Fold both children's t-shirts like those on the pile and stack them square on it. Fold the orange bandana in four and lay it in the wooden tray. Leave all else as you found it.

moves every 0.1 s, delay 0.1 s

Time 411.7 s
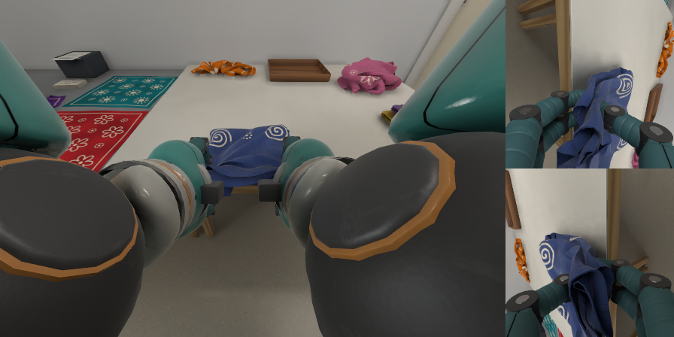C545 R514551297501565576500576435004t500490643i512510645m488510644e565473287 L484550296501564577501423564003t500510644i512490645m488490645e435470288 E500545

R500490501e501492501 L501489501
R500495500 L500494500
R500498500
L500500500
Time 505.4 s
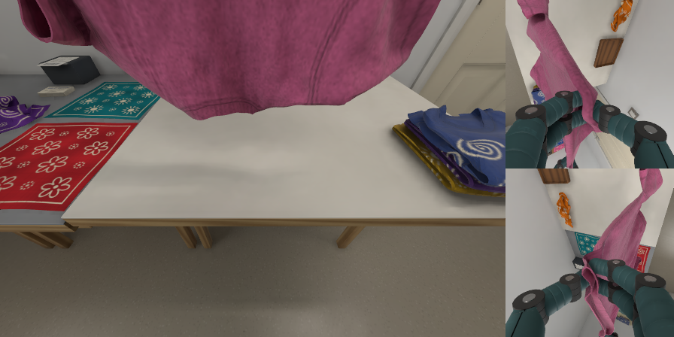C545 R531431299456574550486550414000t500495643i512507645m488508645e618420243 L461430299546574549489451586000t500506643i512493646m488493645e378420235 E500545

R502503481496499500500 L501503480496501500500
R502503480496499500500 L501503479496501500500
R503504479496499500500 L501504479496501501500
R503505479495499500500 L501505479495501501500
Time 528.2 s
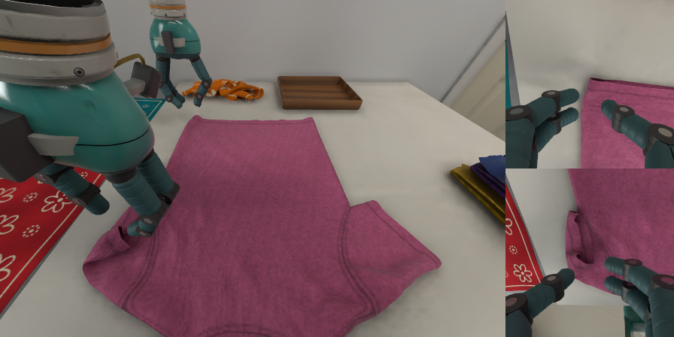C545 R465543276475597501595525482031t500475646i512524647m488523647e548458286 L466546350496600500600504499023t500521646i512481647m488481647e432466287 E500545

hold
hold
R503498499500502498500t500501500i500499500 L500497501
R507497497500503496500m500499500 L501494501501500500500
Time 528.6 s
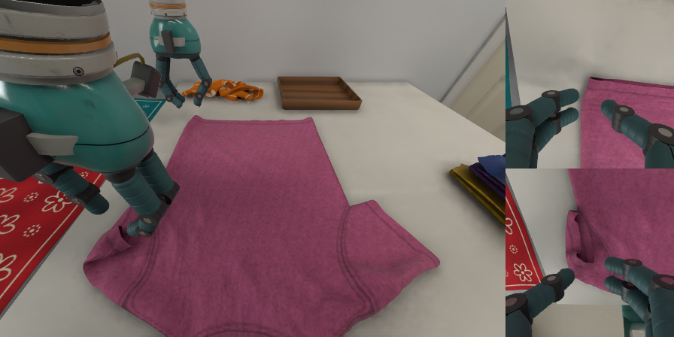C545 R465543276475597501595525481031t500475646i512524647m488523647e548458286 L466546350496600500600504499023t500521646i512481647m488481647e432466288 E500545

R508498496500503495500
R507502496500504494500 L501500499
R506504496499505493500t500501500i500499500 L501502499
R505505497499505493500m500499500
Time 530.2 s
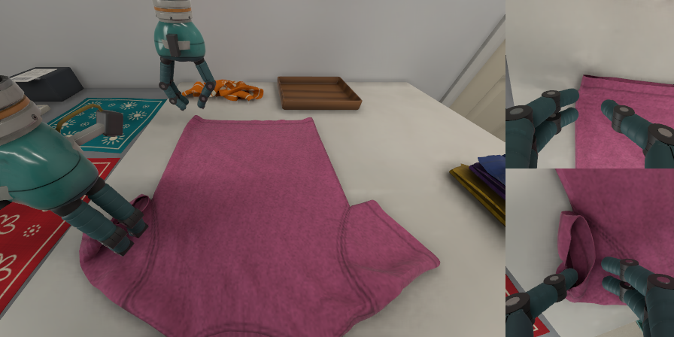C545 R454556277505600499592495461025t500479645i512520647m488521647e522468278 L468547349496600501600504499023t500521646i512481647m488481647e432466288 E500545

R469500508 L501502499
R475500506501500501500
R486497504 L501501499
R495492501 L501501500
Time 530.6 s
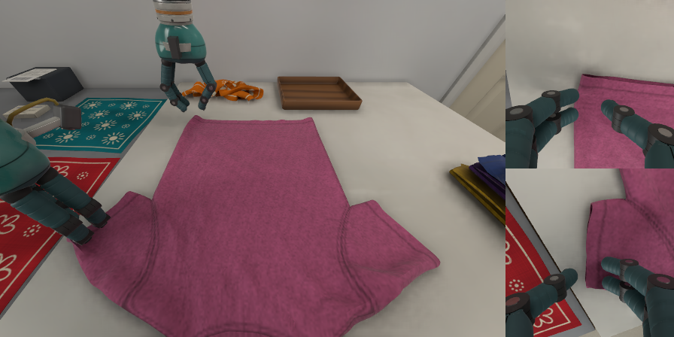C545 R441555280504600499592496461025t500478645i512520647m488521647e508473269 L469548348496600501600504499023t500521646i512481647m488481647e432467288 E500545

R502486498 L501501500
R505482496
R504487497 L500501500
hold
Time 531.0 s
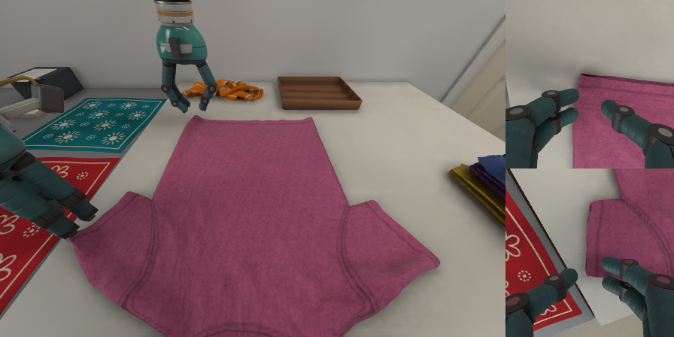C545 R442549279504600499592496461025t500478645i512520647m488521647e510469271 L469548348496600501600504499023t500521646i512481647m488481647e432467288 E500545

hold
hold
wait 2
R500500499 L500499500
R500500498 L501499500
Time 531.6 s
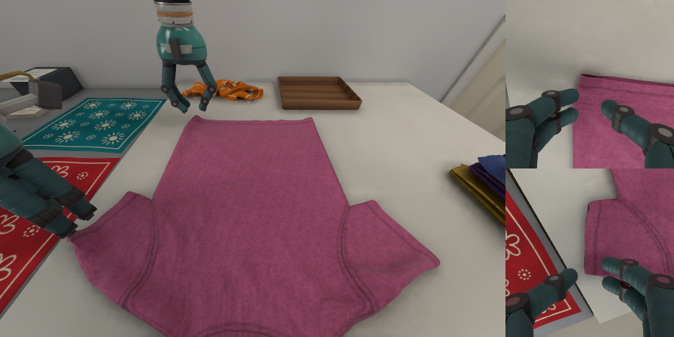C545 R442549279504600499592496461025t500478645i512520647m488521647e511468271 L469548348496600501600504499023t500521646i512481647m488481647e432467288 E500545

L501499500
hold
R500500500
hold
R501502499500501500500t500501501m500499500 L500502500t500499500
R507506499500503500500 L500507499499500499500
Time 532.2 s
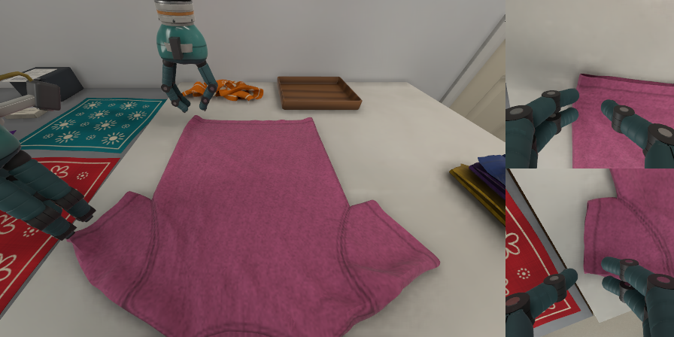C545 R442549278504600499592496461025t500478645i512520647m488521647e511468271 L469548348496600501600504499023t500521646i512481647m488481647e432467288 E500545

R512510499499505500500 L501511499
R513512500499506500500 L502512500
R511511499499505500500 L502511500499500500500
R507506500
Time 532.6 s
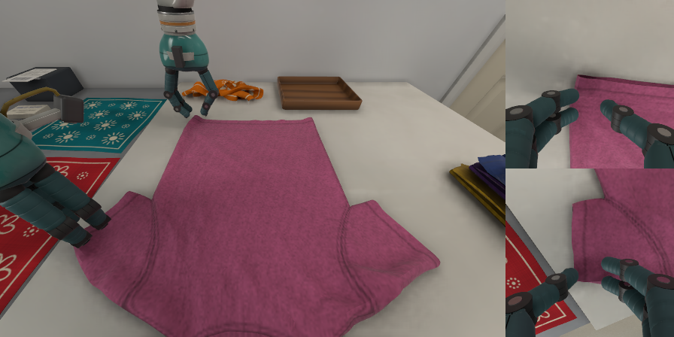C545 R446553278504600498589496455024t500479646i512520647m488520647e514469273 L470552348497600500600503499022t500520646i512481647m488481647e433470288 E500545

hold
hold
hold
R499502499 L500503500
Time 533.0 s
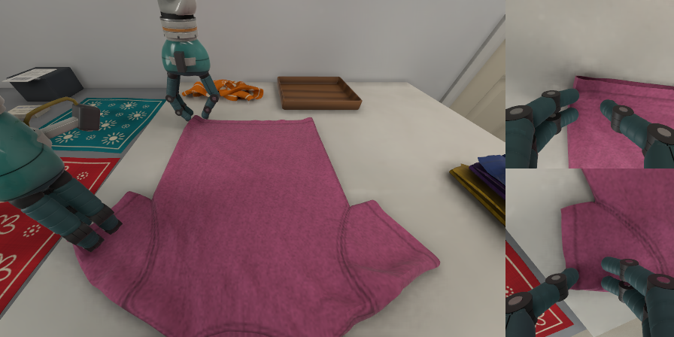C545 R448554278504600498588496454024t500479646i512520647m488520647e516470274 L470553348497600499600503499022t500520645i512481647m488481647e434471288 E500545

R499505500 L500506500
R500508500 L500508500
R500509499 L500509500
R500508500 L500508500
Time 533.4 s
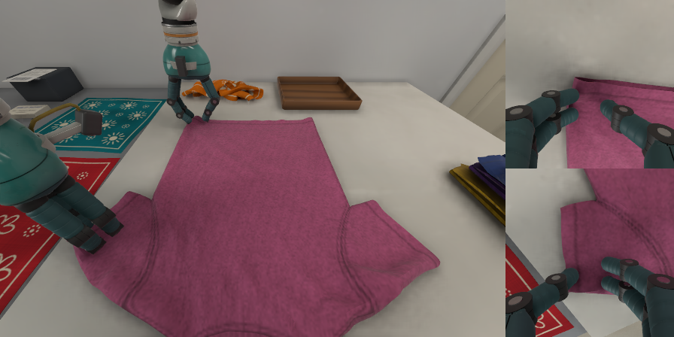C545 R448557278504600498588496454024t500479646i512520647m488520647e515472274 L470556348497600499600503499022t500520645i512481647m488481647e435473288 E500545

R500506500 L500506500
R501504500t500499500 L500504500
hold
Rt500498500
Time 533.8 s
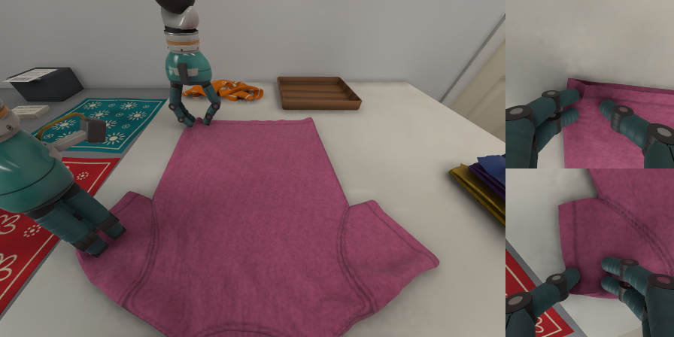C545 R448558278503600498589496454023t500480645i512520647m488520647e515472274 L470558348497600499600503499022t500519645i512481647m488481647e436474288 E500545

R501503500500500499500
Lt500502501m500501500
Rt500498501i500499500
Ri500499499 L499503500
Rm500500499
Rt500497501 Lm500500499
hold
Lt500503501
Rt500500501i500499500m500499500 Lt500502501m500499500
Rt500503499i500497499m500497499 L500503500t500496499i500504499m500503500
R501503500t500509497i500493498m500493498 Lt500490496i500508497m500507498
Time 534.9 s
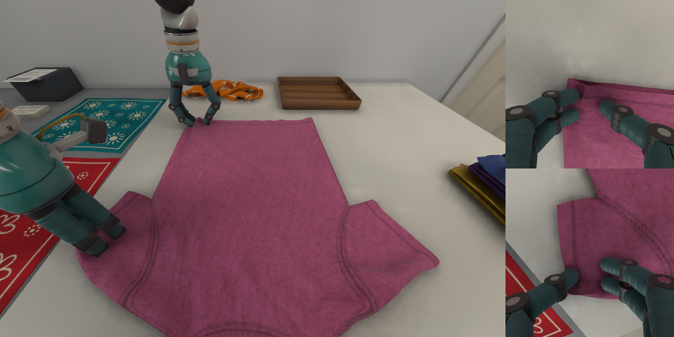C545 R448558278503600498588496454023t500480645i512519646m488519646e515472274 L470558348498600499600502499021t500519645i512481647m488481646e436474288 E500545

R502503500t500513496i500490497m500491497 L500503500t500487495i500511496m500510497
R502502500m500492498 L500503500t500489496i500509497m500509497
R502501500t500507498i500493498m500494498 L501501500
Rt500505499i500495499m500495499 L502500500t500496499i500504499m500505499
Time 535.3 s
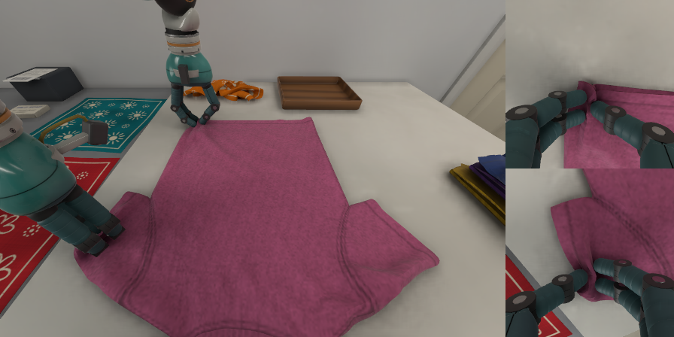C545 R448559278504600498589496454004t500491641i512511644m488512644e515472274 L470559348497600499600503499001t500508641i512490643m488489644e436475288 E500545

R501501499i500495499m500495499 Lt500496500i500504500
R501501499t500503500m500496500 L501501500
Rt500504499i500496500m500496500 L501501500t500495499i500505499m500504499
R501501499i500496499m500496499 L501502500t500495498i500506498m500505499
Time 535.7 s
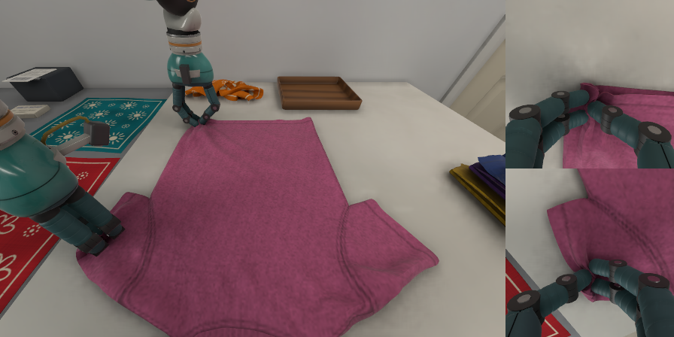C545 R449559277504600498588496454000t500493641i512507643m488508643e515472274 L471559348497600499600503499000t500506642i512491644m488491644e437475287 E500545

R502501499t500505498i500495499m500495499 L501502500t500494498m500506499
Rt500506498 L502502500i500506498
Lm500506498
R501501499i500495499m500495499 Li500507498m500507498
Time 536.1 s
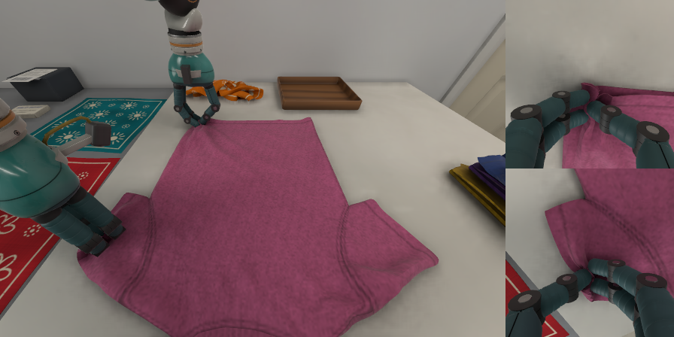C545 R449559277504600498588496454000t500493642i512506644m488507644e516472274 L471559348497600499600503499000t500505642i512492644m488492645e438475287 E500545

Rt500507497 L501502499t500494497
R501502500i500494498m500494498 L502502499
R501502500t500508497 Lt500493497
hold
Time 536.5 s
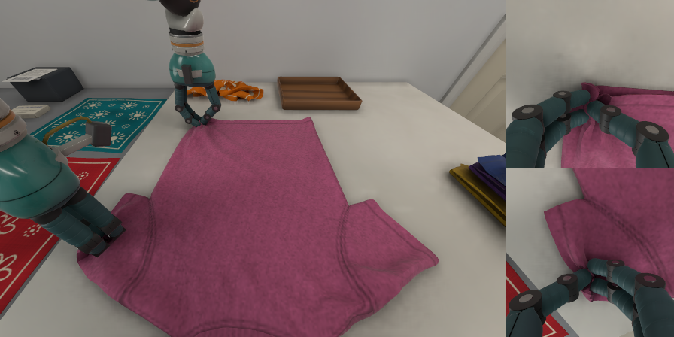C545 R450559277504600498588496454000t500493642i512506645m488507645e516472274 L472559348497600499600503499000t500506642i512492645m488492645e438475288 E500545

Li500507497
Ri500494498
R501501500m500494498
R502499500 L501500500
R502495500 L501497500
R502491500t500509496i500493497m500493497 L501493500m500507497
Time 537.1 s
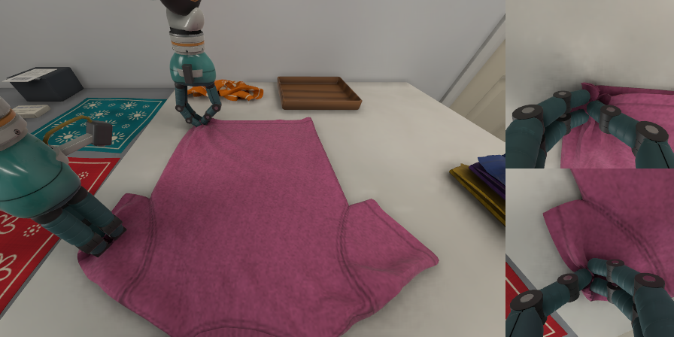C545 R450558277504600498588495454000t500493643i512506645m488507645e517471275 L472558348497600499600503499000t500506643i512492645m488492645e438475288 E500545

R502489500 L501491500
R503490499 L501492500m500507497
R502493499 L501494500
R501496500 L501497500
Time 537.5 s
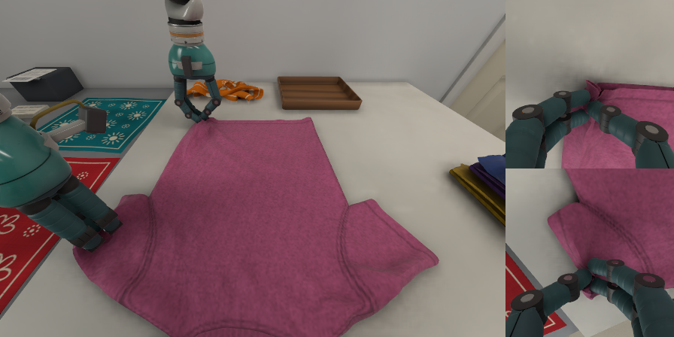C545 R451554277504600498589496454000t500493643i512506645m488507645e518468276 L472555348497600499600503499000t500506643i512492645m488492645e437472288 E500545

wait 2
L500500500
R500500500
R502496500500499502500 L501499500502500501500
R503492500500498504500 L501498499503500502500
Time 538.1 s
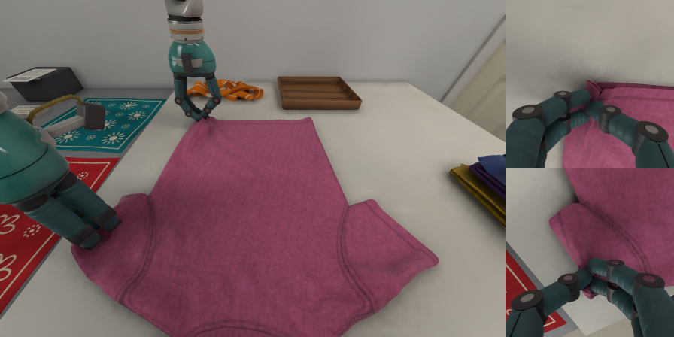C545 R451553277504600498588496454000t500493643i512506645m488507645e518468276 L473554348497600499600503499000t500506643i512492645m488492645e437472288 E500545

R504490500501497506500 L501496499503500503500
R505490500501497506500 L501497500503500503500
R506489500500497506500 L502497500504500502500
R507489500500496506500 L502496500504500503500
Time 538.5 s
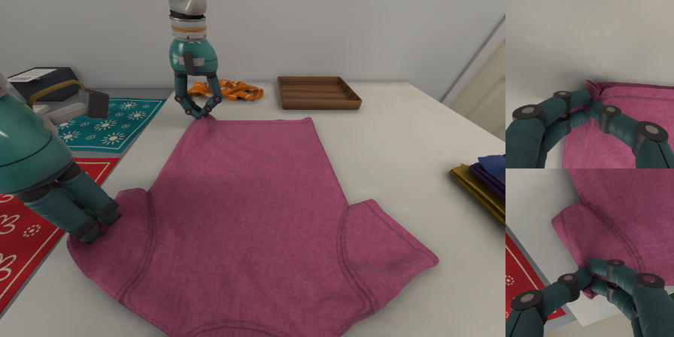C545 R453549277496600499590503457000t500493643i512506645m488507645e525464280 L473553348493600504600507499000t500506643i512492645m488492645e436469288 E500545

R508489499501496507500 L503496499504500503500
R510490499501496507500 L504496499505500503500
R512490500501495507500 L503496500505500504500
R513490500501493508500 L503496500505500506500
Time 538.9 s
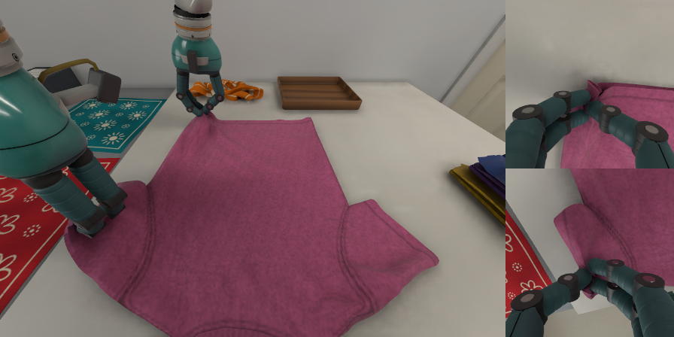C545 R457543276485599501592514464000t500493643i512506645m488507645e537459284 L474550348488598513599512500000t500506643i512492645m488492645e435465288 E500545

R517490501502492509500 L505496499504500507500
R521490501502491509500 L506495500504500507500
R524490501502490509500 L508495500505500507500
R526491501503490509500e542493503 L507495500505500508500
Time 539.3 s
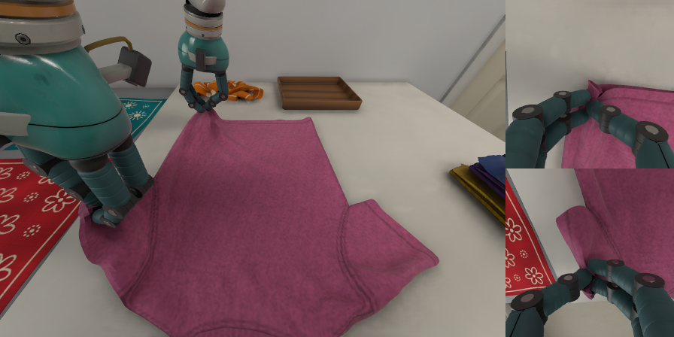C545 R463539277473596501593526474000t500493643i512506645m488507645e548458286 L476549348479596518598521501000t500506643i512492645m488492645e439463288 E500545

R527493500503490510500e543495500 L508496500505500508500
R527496500503490510500 L508498500506500508500
R526500501504491511500 L508499500506500508500
R526504500505492512500 L508501500506500508500
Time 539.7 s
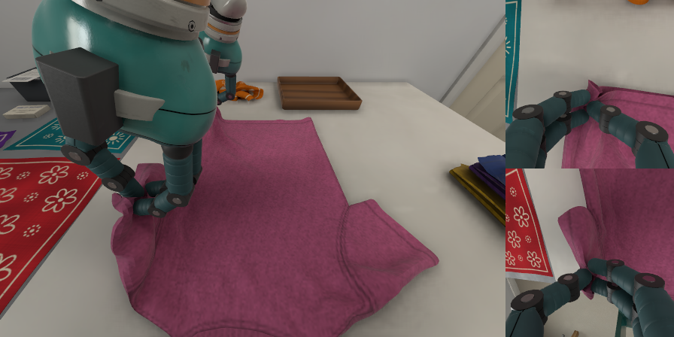C545 R475536277459591501591541491000t500493643i512506645m488506645e568456286 L479547348468591527595532503000t500506643i512492645m488492645e446461288 E500545

R525506500505492512500 L508502500506500508500
R524508500505492511500 L508502500506500508500
R523510500504493511500 L508503500506500508500
R522510500504493511500e535511485 L508504500505500508500
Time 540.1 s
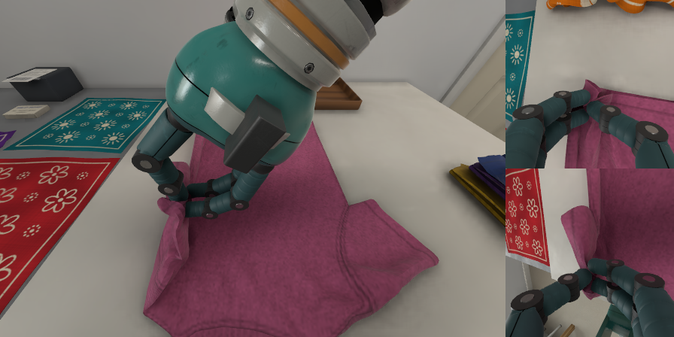C545 R485538277443582502582557505000t500493643i512506645m488506645e587462282 L482548348457584535590543507000t500505643i512492645m488492645e454463287 E500545

R520510500504494510500e530508485 L507504500505500507500
R518510500504495509500e525508486 L506503500505500506500
R516510500504496508500e521507487 L506503500504500505500
R515511500503497507500e517507489 L506506499503500505500
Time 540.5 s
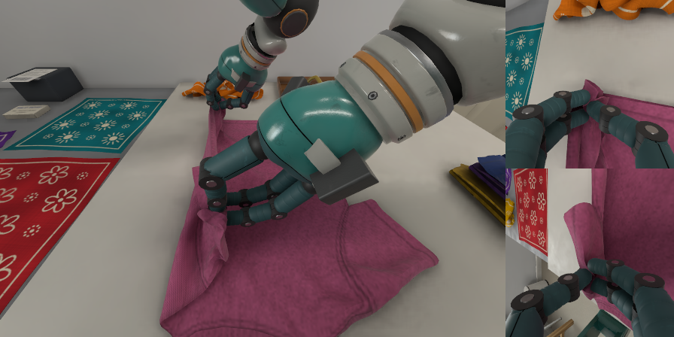C545 R494542277431573501572568517000t500493643i512506645m488506645e601466275 L485549348449575541585552511000t500505643i512492645m488492645e463467285 E500545

R514511501503498506500e514505491 L505505500504500505500
R513512501503498506500e511505492 L505505500504500504500
R511511501503498506500e508504493 L504504501503500504500
R510511500502498505500e506503495 L504504500503500504500
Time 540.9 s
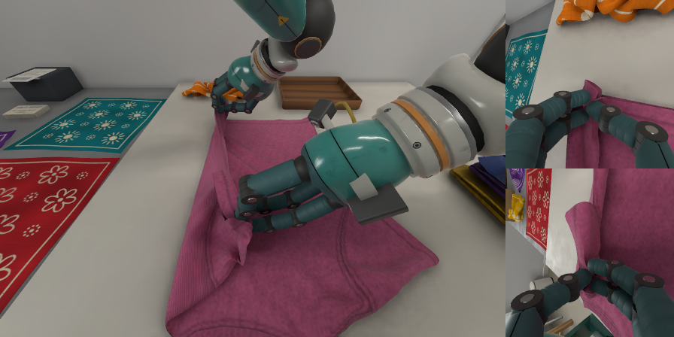C545 R500547277424565502564573523000t500493643i512506645m488506645e608469271 L487551348444569545581557514000t500505643i512492645m488492645e469472283 E500545

R510511500502498504500 L504506499503500503500
R508510501502498504500 L503505500502500503500
R505506501 L502502501
hold
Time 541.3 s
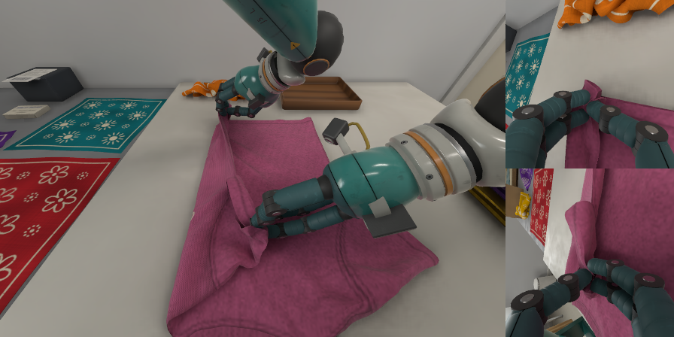C545 R505552277420559501557577528000t500493643i512506645m488506645e610471269 L488553348440564547578561516000t500505643i512492645m488492645e474477280 E500545

R500500500500500500500 L500500500
hold
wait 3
R500500500500500499500 L500500500500500499500
R500500500500500498500t500504498i500497499m500497499 L500501500500501498500t500497499i500504499m500504499
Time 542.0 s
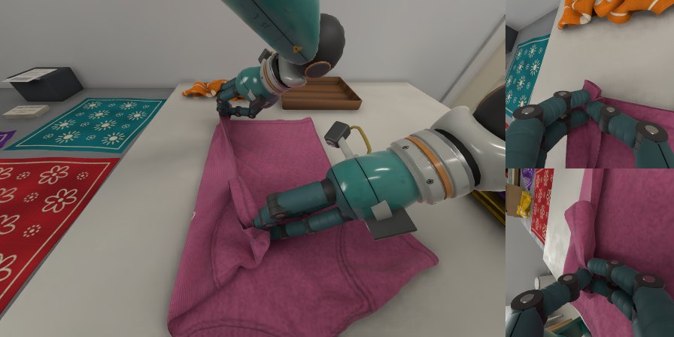C545 R505552277420560501557577528000t500493643i512506645m488506645e610470269 L489553348440565547578560516000t500505643i512492645m488492645e474477280 E500545

R500500500500500497500t500497501i500503501m500503501 L500501500500501497500t500504502i500498501m500498501
R501500500499500497500t500492502i500508502m500508502 L500501500499500497500t500510503i500493502m500493502
R501500499499500497500t500489502i500511501m500511501 L500501500499500497500t500512502i500491501m500491501
R501500499500501497500t500492502i500507501m500507501 L501501500499501497500t500508502i500494501m500494501
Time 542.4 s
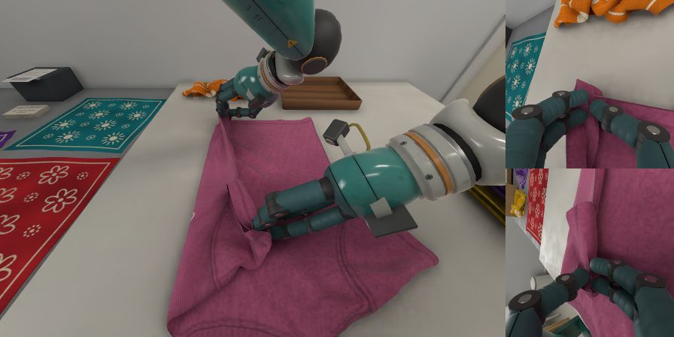C545 R505552277422563501560575528005t500489644i512510646m488510646e609469270 L489554348443567547580557515005t500511645i512489646m488489646e472475281 E500545

R501500500500501497500t500493500i500507500m500507500 L501501500499501497500t500507500i500494500m500494500
R502500500500500497500t500496500 L500501500500501497500t500504500i500496500m500496500
R502500500499500496500t500495500i500505500m500505500 L500501500499501497500t500504500i500495500m500496500
R502500500499500495500 L501501500498500496500i500497500m500497500
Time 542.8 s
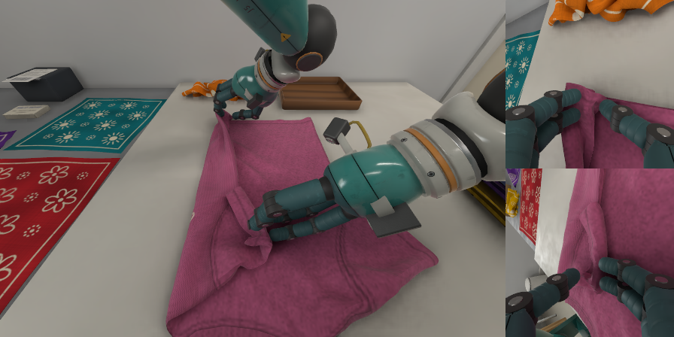C545 R506552277425566501564572527021t500481645i512518646m488518646e609468270 L489554348447570548583554514020t500519645i512482646m488482647e469473282 E500545

R502500500500500494500 L502501500498500494500
R503501500500501492500 L502501501498501493500
R503500500499501491500 L503501501497501493500
R504500500499500491500 L504501500497501493500
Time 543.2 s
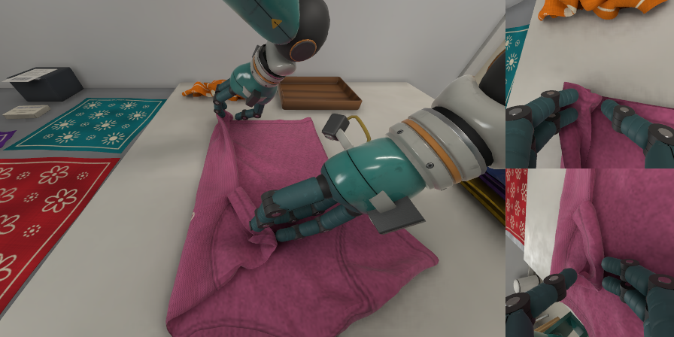C545 R508553277434575501573564525026t500478646i512521647m488521646e606464272 L490555348455577545588545511024t500521645i512480646m488480647e465471284 E500545

R506501500500500491500 L505501500497501493500
R507501499500501492500 L505501500497501493500
R507501499500501492500 L507501500496501493500
R507501499499500491500 L507501500497501493500t500501500i500499500
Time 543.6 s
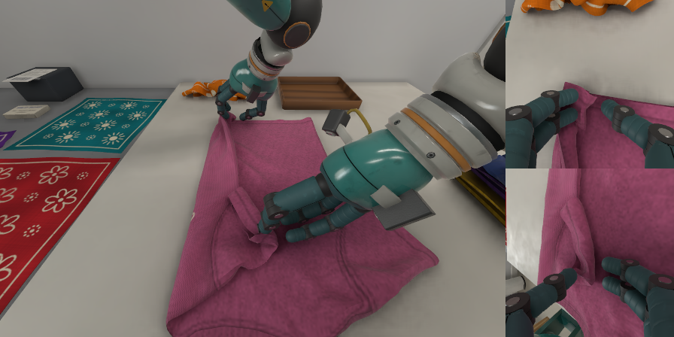C545 R510553277443582501580555525026t500478646i512521647m488521646e604461273 L493555348463583542592537508024t500521645i512480646m488480647e462469285 E500545

R508501500499500491500 L508501500497501493500
R508502500500501491500 L508501500497501493500
R509502499500501491500 L509501501497501493500
R509501500500500492500 L509501500497501494500
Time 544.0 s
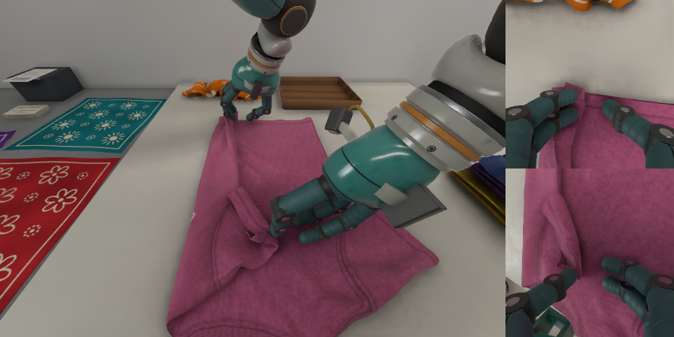C545 R514554276454589501587544523026t500478646i512521647m488521646e601457275 L497555348473588539596528505025t500522645i512479647m488480647e460469286 E500545

R505501500 L505500500499501496500
hold
R500500500
hold
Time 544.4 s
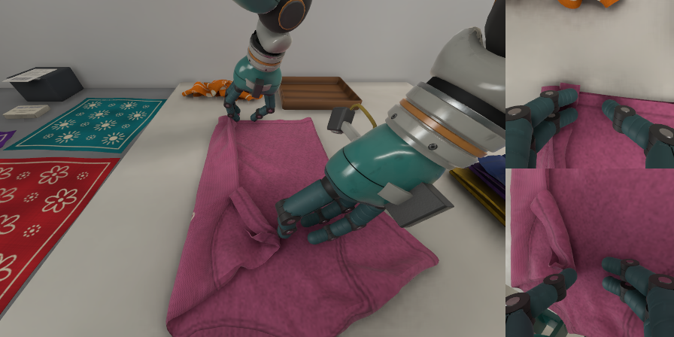C545 R516554276459591501589540523026t500478646i512521647m488521646e599455276 L499556348477590537597523503025t500522645i512479647m488480647e458469286 E500545

R501499500500500499500 L500499500499500500500
R503494500499501498500 L500493500498499498500
R504489501499502496500 L499487500498499497500
R505487502499502495500 L498484500497499496500
R506487503499502495500 L499486498496498496500
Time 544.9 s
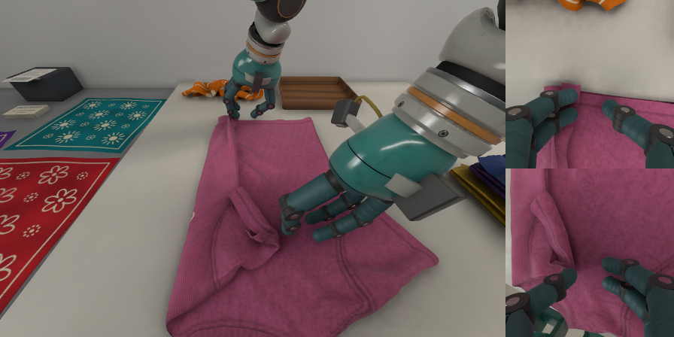C545 R517552276462593501590537522026t500478646i512521647m488521646e599452276 L499552348479591535598521504025t500522645i512479647m488480647e456467287 E500545

R507488504499502495500 L499486498496498496500
R507488504499502495500e496483498 L499486498497499496500
R507489505499502495500e495483498 L498486497497498495500
R508490507500502494500 L500488495496498495500
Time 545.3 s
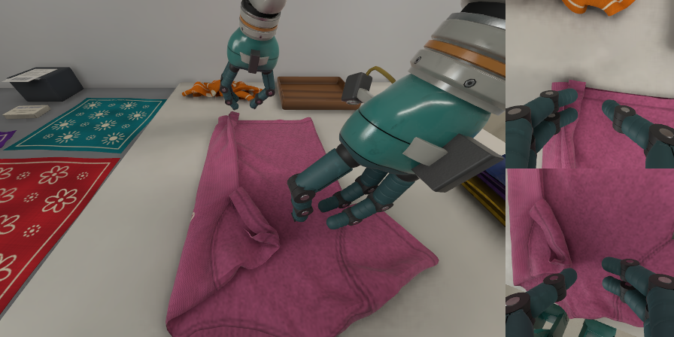C545 R521546278470595500594530518026t500478646i512521647m488521646e597443275 L498545347485594529599514505025t500522645i512479647m488480647e451462288 E500545

R510492509500502495500 L499490492496497496500
R511493512500503496500t500501500i500499500 L500490487496497496500
R513493518501503496500 L500489481496497496500
R514493523501503496500 L500490475495497496500
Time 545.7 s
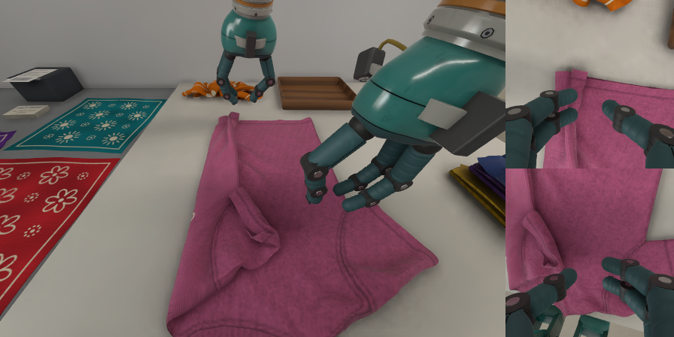C545 R525543282476597501596523514026t500478646i512521647m488521646e597440274 L498541343490597524599509508025t500522645i512479647m488480647e447459288 E500545

R515493528501503496500 L500490469495496496500e483483500
R516494532501503497500 L500490465495496496500i500501500
R516495536501504496500i500501500 L500492461495496496500
R516495539502504495500t500501500i500499500e496498501 L500492459495496496500
